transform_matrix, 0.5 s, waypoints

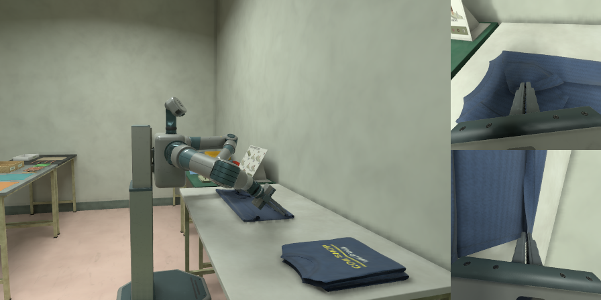R 593 -380 36, 78 0 -63, 63 0 78, 4. L 504 114 37, 66 27 -70, 38 -93 0, 4. Base. Camera -89 -1793 520, 25 96 -11, 97 -25 1
right matrix: 0.004 0.627 0.779 0.593 1.000 -0.002 -0.003 -0.380 0.000 0.779 -0.627 0.036; gripper: 0.004
left matrix: 0.653 0.376 0.658 0.504 0.265 -0.927 0.267 0.114 0.710 0.000 -0.704 0.037; gripper: 0.004
base: 0.000 0.000 0.000

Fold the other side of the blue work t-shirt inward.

right matrix: 0.004 0.636 0.771 0.593 1.000 -0.005 -0.001 -0.381 0.003 0.771 -0.636 0.035; gripper: 0.019
left matrix: 0.654 0.378 0.655 0.503 0.267 -0.926 0.268 0.115 0.708 -0.001 -0.706 0.036; gripper: 0.014
